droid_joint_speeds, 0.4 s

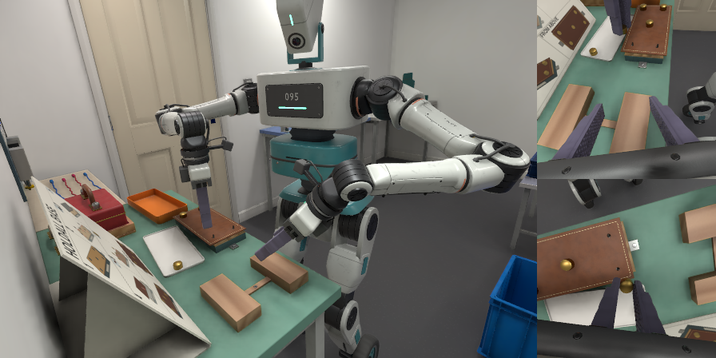R joints 81 25 -82 96 -97 95 -78, 457 -78 916, 0 1 -100, 53 85 1, 22. L joints 42 60 -52 112 -83 58 -44, 433 126 902, 12 -70 -71, -99 -17 0, 76. Torso joints 367. Base. Camera 874 517 1281, -71 -62 -34, -63 77 -7

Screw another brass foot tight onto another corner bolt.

[0.03, 0.10, -0.07, 0.51, 0.04, -0.02, -1.63, 0.90, 0.00, 0.00, 0.00, 0.00, 0.00, 0.00, 0.00, 0.40, 0.000, 0.000, 0.000, 0.000]
